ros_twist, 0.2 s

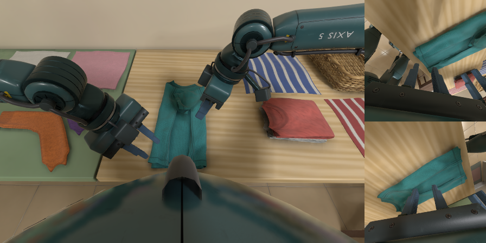R 407 -55 93, 5 30 -95, -93 37 7, 33. L 301 77 86, 4 -46 -89, 72 -60 35, 31. Base. Head 0 52. Camera 105 0 428, 62 0 -79, 0 -100 0

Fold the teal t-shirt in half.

right_twist: {linear: {x: -0.093, y: -0.003, z: -0.014}, angular: {x: 0.27, y: -0.12, z: 0.30}}
right_gripper: {position: 0.033}
left_twist: {linear: {x: -0.003, y: 0.002, z: -0.010}, angular: {x: -0.11, y: 0.19, z: 0.49}}
left_gripper: {position: 0.031}
cmd_vel: {linear: {x: 0.000, y: 0.000}, angular: {z: 0.00}}
head: {pan: 0.00, tilt: 0.00}
